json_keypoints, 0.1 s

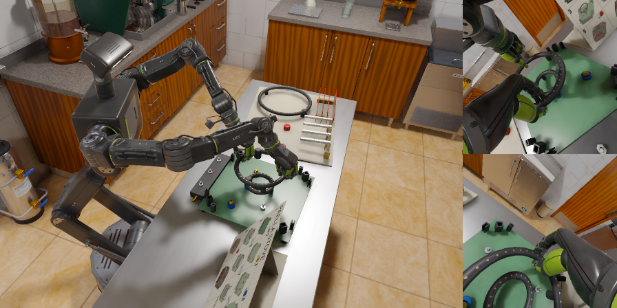R 694 -189 1048, 0 0 -100, 94 -35 0, 12, tips 16 32 125, 24 59 125, 7 60 126, -10 43 56, -22 42 51. L 535 -102 1048, 1 0 -100, -83 56 0, 12, tips 15 -33 124, 23 -60 125, 6 -60 125, -10 -42 56, -22 -41 51. Base. Camera 497 -1129 1948, 0 76 -65, 100 3 3
{"right": {"points": [693.8, -189.4, 1168.4, 679.2, -183.5, 1048.4, 709.1, -194.5, 1048.5], "thumb": [15.7, 32.3, 124.7], "index": [24.1, 58.6, 125.5], "middle": [7.2, 59.6, 125.6], "ring": [-10.0, 42.9, 56.0], "little": [-22.1, 42.2, 50.8]}, "left": {"points": [534.4, -102.9, 1167.6, 521.8, -93.3, 1047.5, 548.7, -111.3, 1047.6], "thumb": [14.6, -32.7, 124.1], "index": [23.0, -59.8, 125.2], "middle": [5.9, -60.2, 124.9], "ring": [-10.3, -41.9, 56.2], "little": [-21.8, -41.1, 50.8]}, "base": [0.0, 0.0, 0.000]}

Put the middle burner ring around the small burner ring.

{"right": {"points": [693.2, -188.0, 1169.5, 684.2, -184.4, 1049.5, 702.9, -191.3, 1049.5], "thumb": [17.5, 54.4, 117.0], "index": [21.6, 46.4, 120.7], "middle": [5.8, 48.9, 120.8], "ring": [-10.2, 42.3, 55.8], "little": [-21.6, 41.8, 50.7]}, "left": {"points": [534.5, -101.7, 1168.6, 526.9, -95.9, 1048.5, 543.8, -107.2, 1048.6], "thumb": [17.2, -53.3, 116.7], "index": [21.7, -49.9, 121.9], "middle": [5.3, -51.4, 120.6], "ring": [-10.5, -42.1, 56.1], "little": [-21.1, -40.3, 51.3]}, "base": [-1.5, -16.5, 0.010]}
